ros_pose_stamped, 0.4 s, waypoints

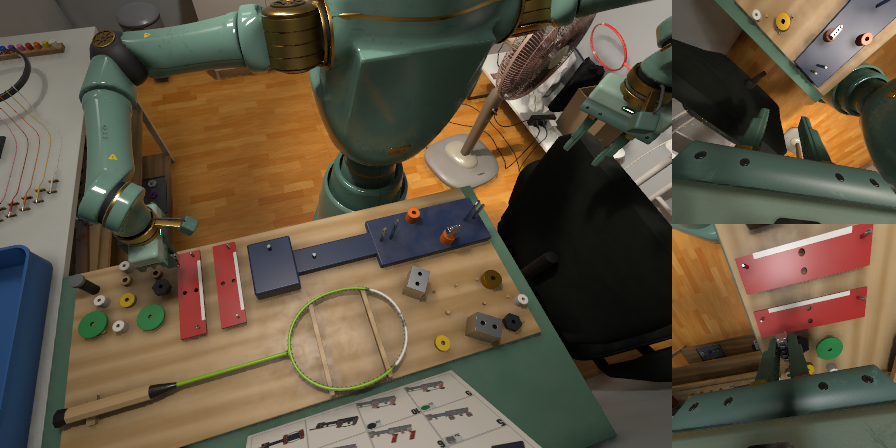R 312 -573 105, 0 0 -100, 100 0 0, 13. L 402 218 302, 0 1 -100, -87 -50 -1, 42. Base. Camera 658 -339 733, -46 16 -87, 28 96 3
right_pose: {position: {x: 0.3120, y: -0.5732, z: 0.1053}, orientation: {x: 0.707, y: 0.707, z: -0.001, w: 0.002}}
right_gripper: {position: 0.0129}
left_pose: {position: {x: 0.4020, y: 0.2181, z: 0.3024}, orientation: {x: -0.866, y: 0.499, z: 0.002, w: 0.004}}
left_gripper: {position: 0.0423}
base: {forward: 0.0000, left: 0.0000, turn_left: 0.000}

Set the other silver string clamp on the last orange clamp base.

right_pose: {position: {x: 0.3446, y: -0.4246, z: 0.1212}, orientation: {x: 0.706, y: 0.708, z: 0.001, w: -0.001}}
right_gripper: {position: 0.0000}
left_pose: {position: {x: 0.4022, y: 0.2179, z: 0.3026}, orientation: {x: -0.866, y: 0.499, z: 0.002, w: 0.004}}
base: {forward: 0.0000, left: -0.0002, turn_left: 0.000}
